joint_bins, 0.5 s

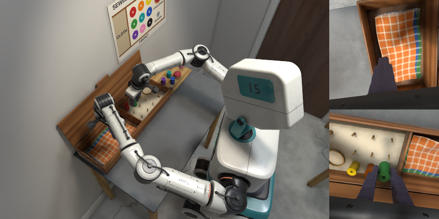R joints 110 20 -97 73 -86 90 -114, 591 -119 133, 25 -6 -97, 24 97 0, 28. L joints 104 8 -89 45 99 -102 -65, 591 95 131, 0 0 -100, 97 -24 0, 0. Torso joints 205. Base. Camera 200 529 1107, 19 -55 -81, -94 -34 1

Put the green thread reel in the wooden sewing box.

119 124 124 130 122 119 135 49 128 128 128 128 128 128 128 0 128 128 128 128
